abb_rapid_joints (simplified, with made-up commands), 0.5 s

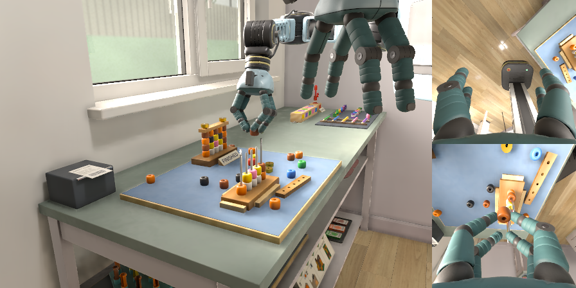R joints 105 71 -107 126 -89 69 94, 427 -212 169, 17 21 -96, -77 64 0, 17, tips 19 -16 131, 19 17 131, -19 11 129, -19 -11 129. L joints 113 48 -96 105 -72 97 -33, 446 184 289, 0 0 -100, 0 -100 0, 112, tips 19 66 131, 19 -66 131, -19 -66 131, -19 66 131. Torso joints 639. Base. Camera 684 526 337, -21 -94 -26, -97 23 -4
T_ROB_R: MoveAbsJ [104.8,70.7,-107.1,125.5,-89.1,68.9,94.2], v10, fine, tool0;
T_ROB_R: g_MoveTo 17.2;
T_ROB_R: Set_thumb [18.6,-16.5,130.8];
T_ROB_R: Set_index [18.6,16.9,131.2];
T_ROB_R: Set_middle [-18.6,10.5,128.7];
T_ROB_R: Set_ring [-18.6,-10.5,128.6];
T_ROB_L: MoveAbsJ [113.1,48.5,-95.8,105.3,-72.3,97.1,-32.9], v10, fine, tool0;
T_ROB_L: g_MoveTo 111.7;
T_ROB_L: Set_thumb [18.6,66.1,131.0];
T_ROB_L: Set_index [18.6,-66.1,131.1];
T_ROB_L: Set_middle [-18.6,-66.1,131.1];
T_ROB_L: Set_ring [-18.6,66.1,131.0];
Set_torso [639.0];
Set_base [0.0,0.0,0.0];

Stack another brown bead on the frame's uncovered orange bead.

T_ROB_R: MoveAbsJ [103.0,47.3,-103.9,110.1,-88.2,67.4,107.7], v300, fine, tool0;
T_ROB_R: g_MoveTo 2.6;
T_ROB_R: Set_thumb [18.6,-11.0,129.2];
T_ROB_R: Set_index [18.6,7.8,128.4];
T_ROB_R: Set_middle [-18.6,10.2,128.5];
T_ROB_R: Set_ring [-18.6,-10.2,128.5];
T_ROB_L: MoveAbsJ [113.2,48.6,-95.8,105.4,-72.2,97.1,-32.8], v10, fine, tool0;
